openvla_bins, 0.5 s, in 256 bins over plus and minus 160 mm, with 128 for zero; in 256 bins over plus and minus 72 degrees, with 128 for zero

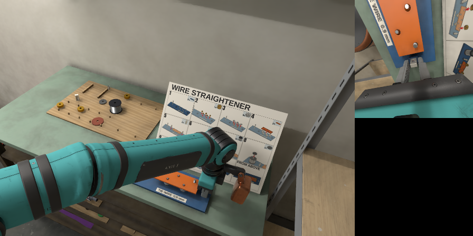R 97 244 822, -6 75 66, 37 -60 71, 23. Camera 763, 7 -74 -67

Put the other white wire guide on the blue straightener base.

81 72 117 129 114 115 53
